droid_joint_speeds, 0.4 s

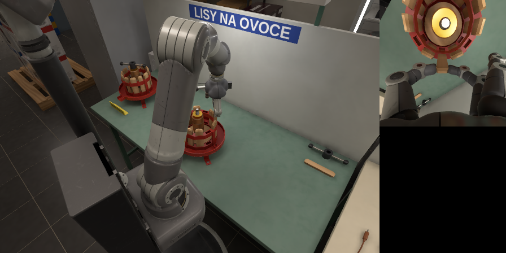R joints -7 17 27 111 -25 63 -37, 473 249 235, -1 2 -100, 54 84 1, 21, tips 0 -24 158, 30 110 169, 0 20 160, -30 109 168. Torso joints 724. Base. Camera -43 -370 926, 36 61 -70, 82 -57 -7

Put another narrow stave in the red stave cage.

[-0.03, 0.10, -0.03, 0.07, -0.01, -0.19, 0.11, 0.96, 0.000, 0.000, 0.000, 0.000, 0.000, 0.000, 0.000, 0.000, 0.000, 0.000, 0.000, 0.000, 0.000, 0.000, 0.000, 0.000]
